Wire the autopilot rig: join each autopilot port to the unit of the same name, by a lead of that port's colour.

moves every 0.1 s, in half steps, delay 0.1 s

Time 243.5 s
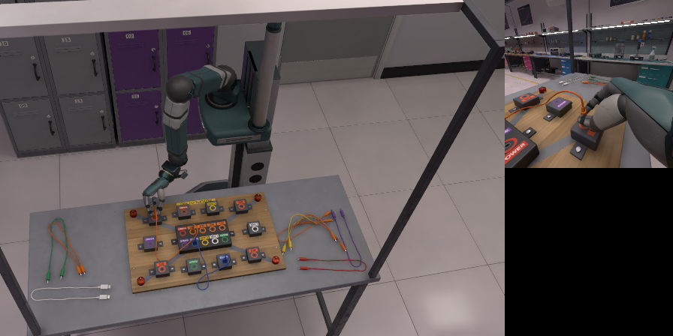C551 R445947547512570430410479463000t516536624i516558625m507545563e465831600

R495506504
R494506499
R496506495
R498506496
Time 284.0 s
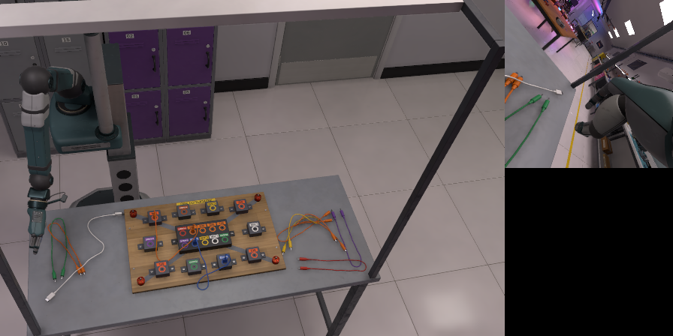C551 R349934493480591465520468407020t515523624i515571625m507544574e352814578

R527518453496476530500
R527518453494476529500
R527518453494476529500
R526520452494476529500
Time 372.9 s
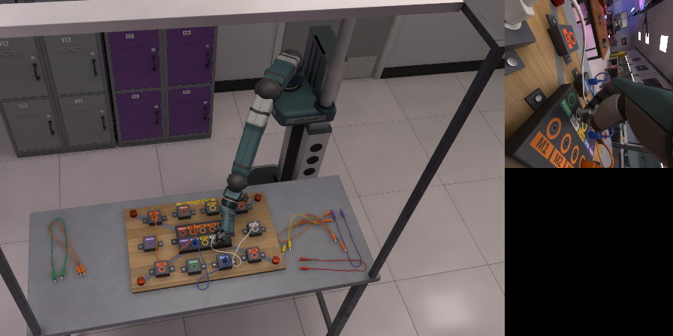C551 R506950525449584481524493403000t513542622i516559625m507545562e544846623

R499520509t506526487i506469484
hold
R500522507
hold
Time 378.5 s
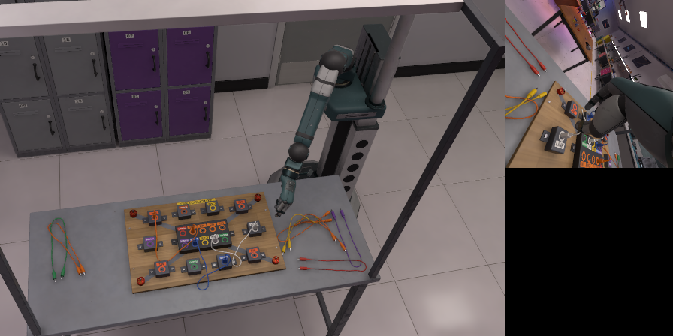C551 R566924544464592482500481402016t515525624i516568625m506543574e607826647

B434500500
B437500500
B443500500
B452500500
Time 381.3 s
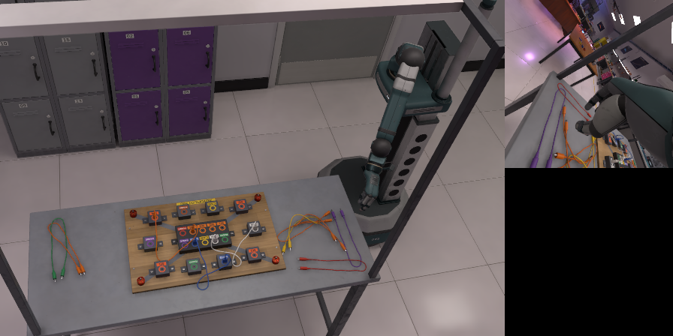C551 R645926558472594479492476403016t515525624i516568625m506543574e681826662

R493514517485524475500
R493514517485524475500
R492516518485524475500
R490516517485524475500
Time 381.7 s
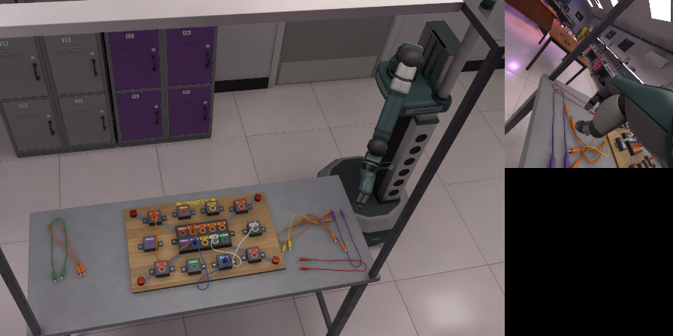C551 R644928561485595472471469410016t515525624i516568625m506543574e680826662

R492516518485524475500
R493516517485522475500
R492518518485522475500
R492516518483522474500
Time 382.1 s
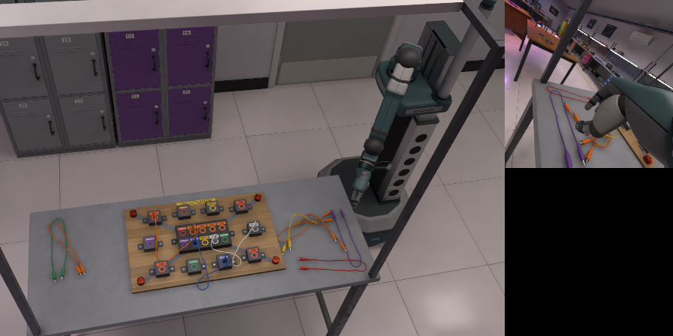C551 R643932564497593463450467420016t515525624i516568625m506543574e678827662

R492516518483522474500
R492516518483522474500
R493518519483522474500
R494518518483522474500
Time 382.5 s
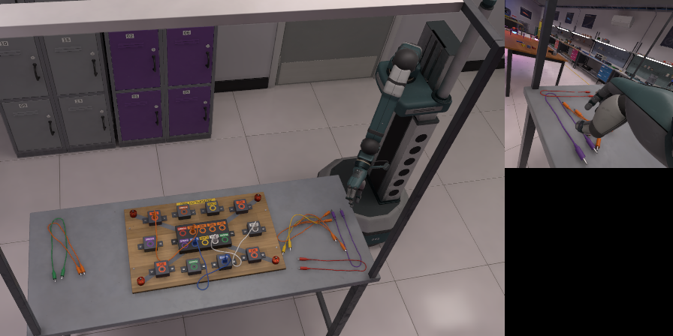C551 R642935568508587452432469434016t515525624i516568625m506543574e676829662

R494518518483520474500
R492518518481520473500
R493518519481520473500
R493520519481520473500
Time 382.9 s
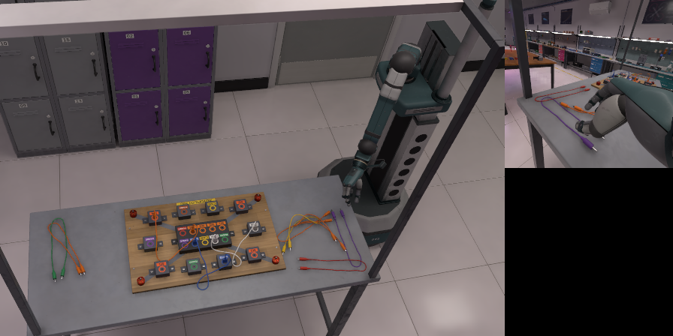C551 R641938571516578439417477449016t515525624i516568625m506543574e674831661

R494520518481520473500
R494520518481518473500
R494524518481518473500
R494530518482518476500
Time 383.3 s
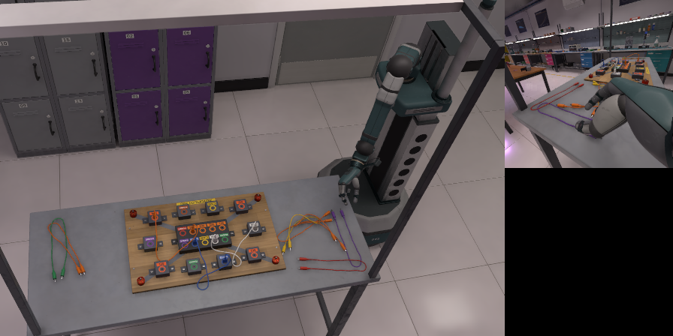C551 R640942574521565427407489464016t515525624i516568625m506543574e672835660

R496548514486514480500
R497562510489508487500
R497556505494504494500
R498536503
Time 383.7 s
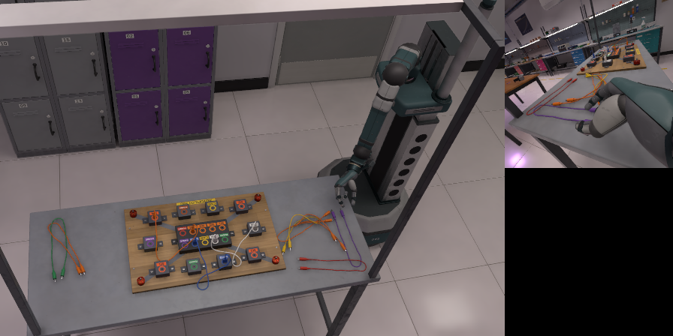C551 R639951576522553418403499474016t515525624i516568625m506543574e669844657

R499516502
hold
hold
hold
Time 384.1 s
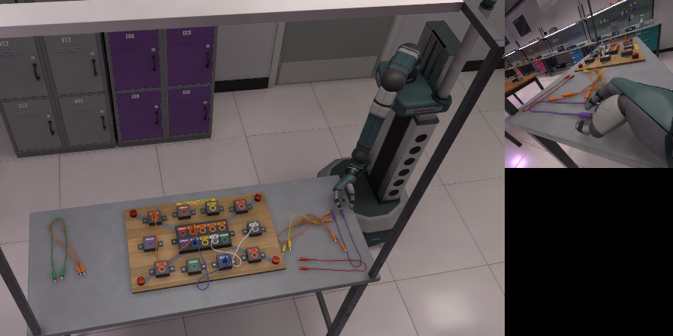C551 R639956577522553418403500474016t515525624i516568625m506543574e669849656

R488508488498502499500t500502500i500498500
R478516478494504499500t500506499i500494499m500500498
R482522480t500505500i500496500m500500501
R491522492i500496500m500500501
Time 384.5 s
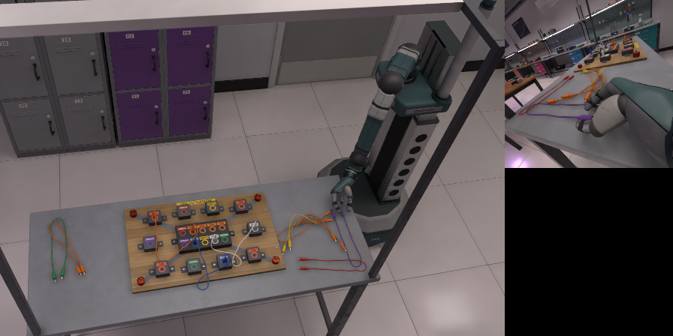C551 R636958574521550416403500476011t515528624i516565625m507543573e668852655

R497516498t500502501i500498501
R497510501t500501500i500499500
R500508500t500506498i500494498m500500498
R500508500t500511497i501489497m500500497
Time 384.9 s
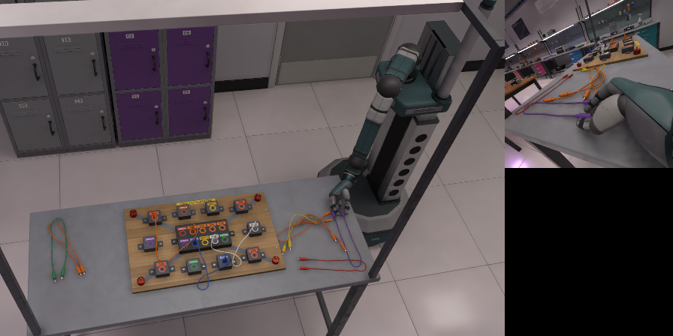C551 R636961573521550416403500476007t516530624i516563625m507543574e667856654

Rt500512497i502488497m500500497
R501506503i501492498m500500497
Rm500500497
Rt499508498i501492497m500500497
R502506501501500498500i501491497m500500497
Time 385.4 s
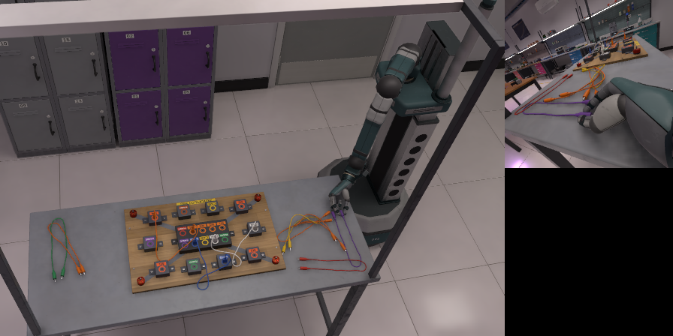C551 R635961573520550416403499476000t517536623i516558624m507543570e667856654

Rm500500497
hold
Rm500500497
hold
R502502501
R501488503m500501498
R496472507500502500500
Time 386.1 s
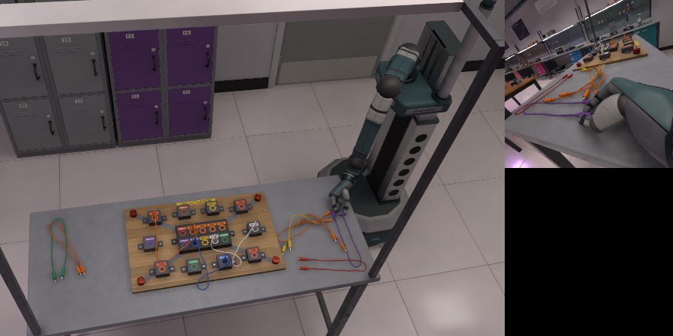C551 R636961573521550416403500476000t517536623i516558624m507544565e667856654

R482468527500504500500t500507498i501493498
R468480546500508500500t500504499i501496499
R459492557500512500500t500502499i500497499m500500501
R456498560500512500500
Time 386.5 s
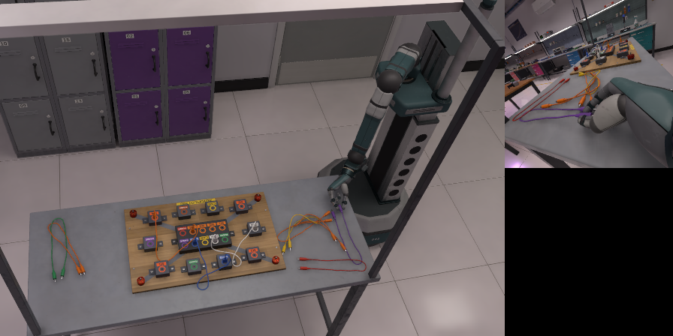C551 R632957578518550415402500479001t516536624i516558625m507545563e665851657

R455498562500512500500i500497499m500500502
R455500564500514500500t500504499
R455500564500514500500
R456502563500514500500
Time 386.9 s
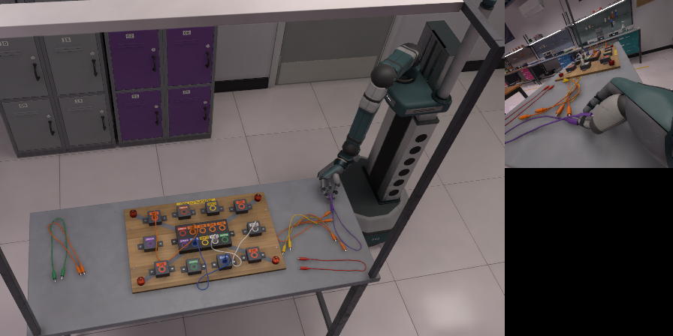C551 R623956591510550414401500488001t516535623i516558625m507544565e659848661

R463508552500512500500
R472518539500508500500
R483526520
R493528508500502500500
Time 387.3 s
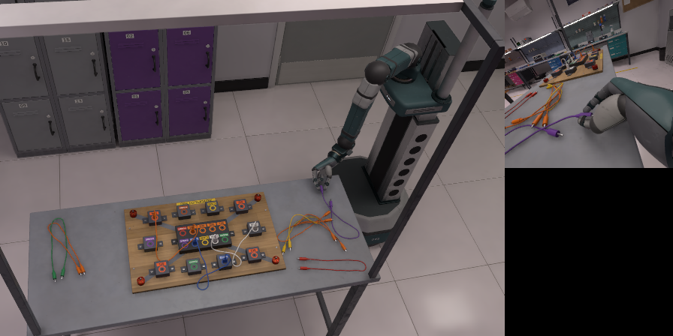C551 R615958602503550413400500496001t516535624i516558625m507545565e654849665

R496518502
R499506502
Rt500505499i501496499
Rt500506499i501494499
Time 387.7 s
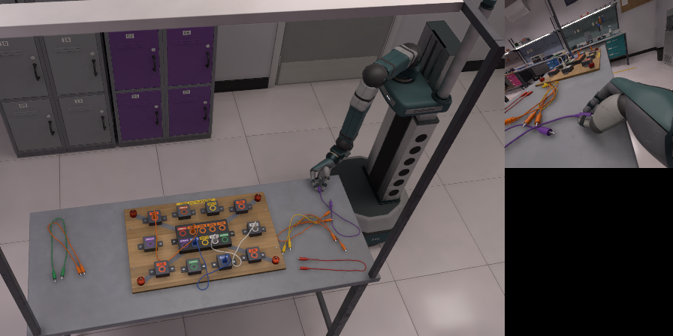C551 R614961603502550413400500497001t517535624i516558625m507545565e653852665

R500502500503500499500t500508498i501493498m500500499
R497500498515496502500t500509497i501492497m500500498
R493496496530490501500t500510497i501491497
R491494495537488503500
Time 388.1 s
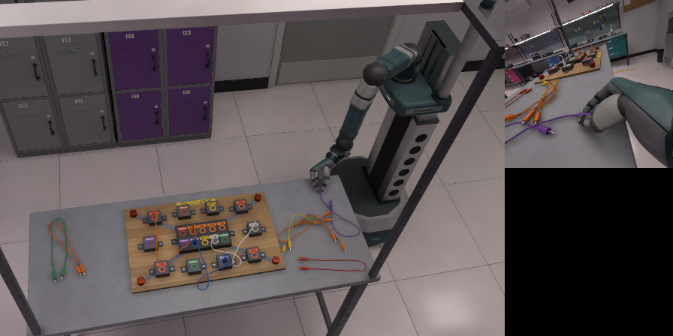C551 R613961603504555417400499495000t517535624i517557625m507545564e653851665

R491494495537484503500
R490494494536484505500t499507498i500495498
R490496494535482504500t499505499i500497499
R488496493534480506500t499504499i500498499m500500501
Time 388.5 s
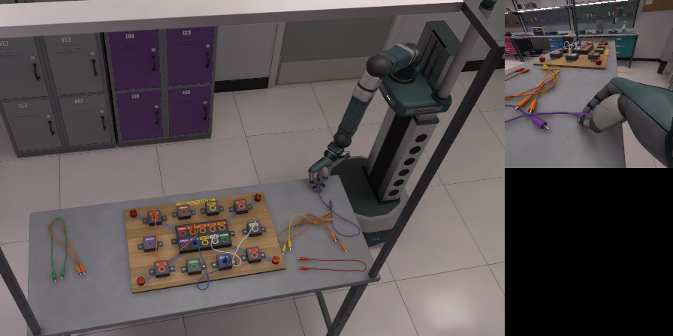C551 R612961602510575435401499484001t517535624i516557625m507545563e655842668

R488496493533478508500
R486498492532476509500t499506498i501496499
R486498492529476510500t499505498i501497499
R487498490526474511500
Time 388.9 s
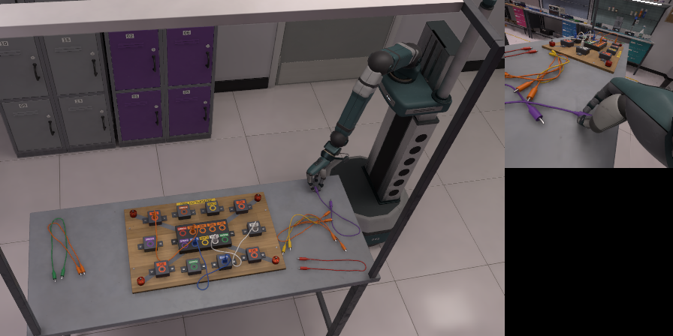C551 R610960601514589456405499468001t517535624i516558625m507545564e655838669

R485498489526474511500i500495498
R486500487525472512500t499506498i500494498
R488500488522470513500t500508498i501493498m500500499
R488500488522470513500t500507498i501494498
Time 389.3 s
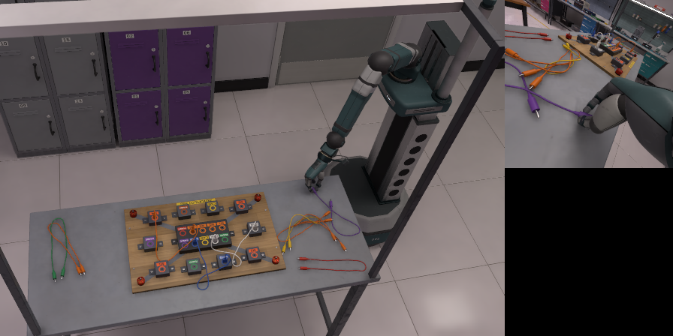C551 R607960600513596476414499449001t516535624i516558625m507545564e655839669

R488500488520470514500t500508498i501493498
R489502487519470516500t500509498i501492498
R490502485516470516500t500510497i501491497
R490502485515468518500t501510497
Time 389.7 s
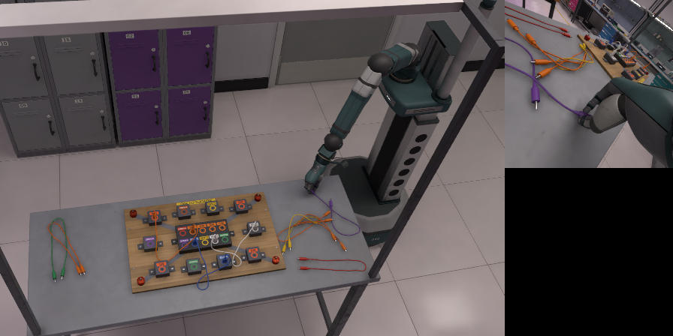C551 R605960598507600493427500431001t516535624i516557625m507545563e655840668

R492502486515468518500
R492504486512468519500
R494504487511470520500
R495504485511470520500
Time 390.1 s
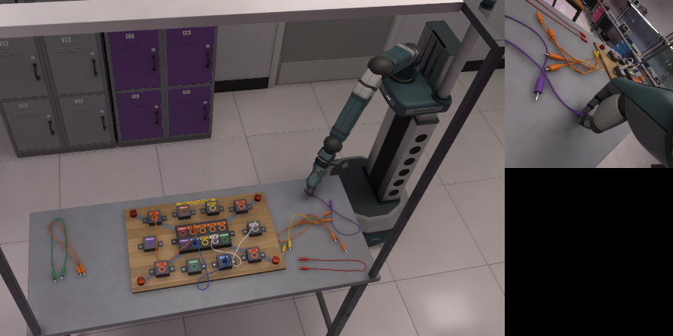C551 R603960595494600503445499416000t516535624i516557625m507545563e656842666

R495504485510470522500
R496504486507470523500
R498504487506470525500
R501504487505470526500
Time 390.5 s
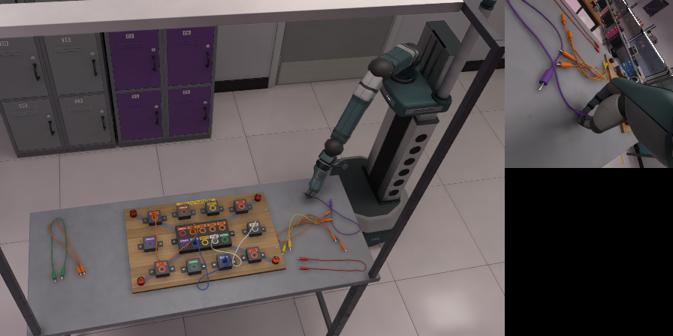C551 R602960592477597506465498406000t516535624i516557625m507545563e657844665

R501506487505472526500
R502506489503472527500
R502506489502474529500
R502506489499474530500
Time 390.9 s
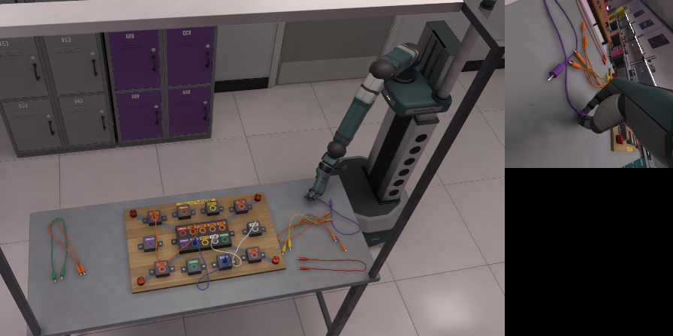C551 R602960590458591503486497401001t515535624i516557625m507545563e658845664

R503508490498476531500
R505510491497478533500t503510497i501492497
R505510491497478533500
R504512493494480534500
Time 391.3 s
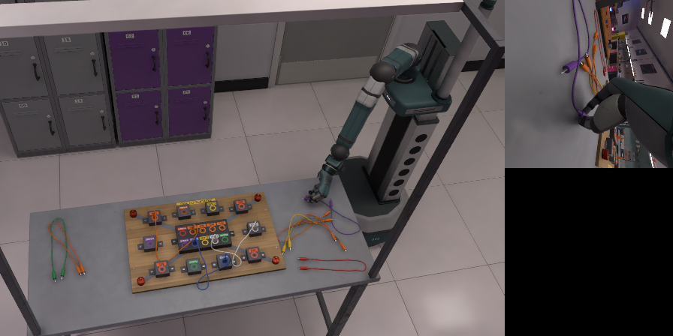C551 R602960587439579493505495400001t514535624i516557625m507545563e659847662

R504512493493482535500t505511497
R506514494491484534500
R506516494492486533500
R505514496494492522500
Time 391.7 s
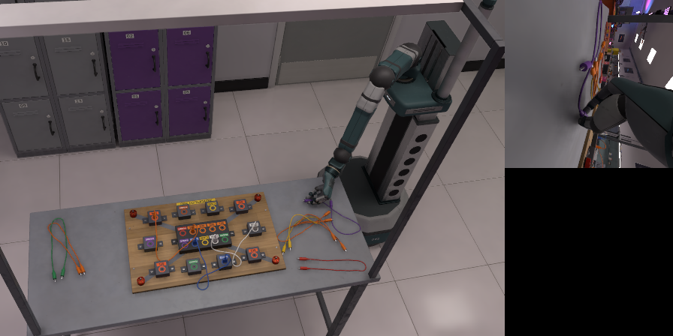C551 R602961585423561481519493402001t514535624i516557624m507545563e659851661

hold
hold
hold
Rt504506499i501496499
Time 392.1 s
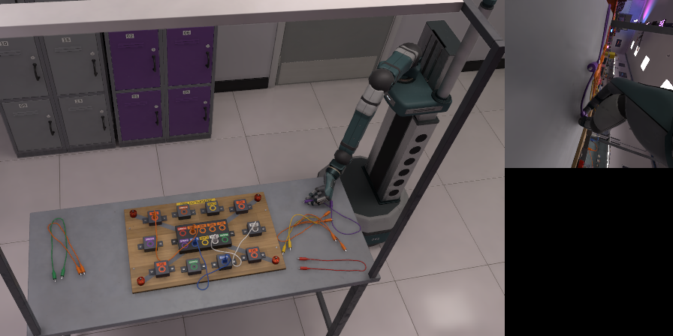C551 R602961585420555478522493403001t514535624i516557624m507545563e659854660

Rt500499500i500499500
Rt500498500i500502500
Ri500502500
hold
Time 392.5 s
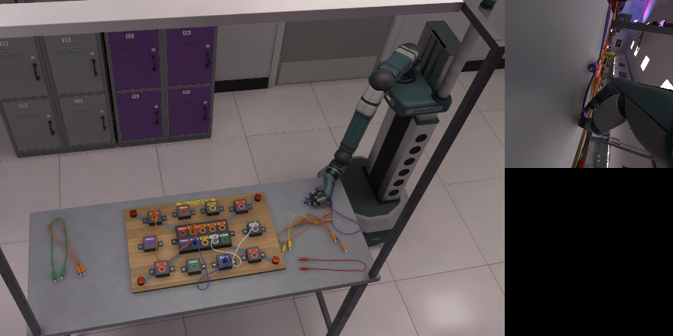C551 R602961585420555478522493403004t513532624i516557624m507545563e659854660

Rt501500500
Ri500503500
hold
hold
